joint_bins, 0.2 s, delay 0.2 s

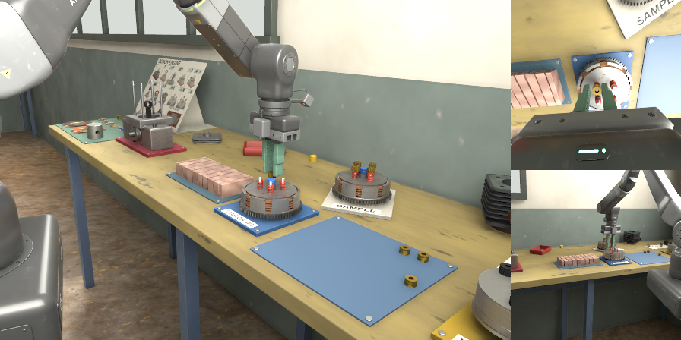R joints -27 52 75 0 53 12, 599 198 87, 0 0 -100, 26 -97 0, 21. Torso joints 472. Base. Camera 216 -562 360, 39 87 -31, 91 -41 2

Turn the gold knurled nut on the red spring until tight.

130 131 122 128 131 126 47 128 128 128 128
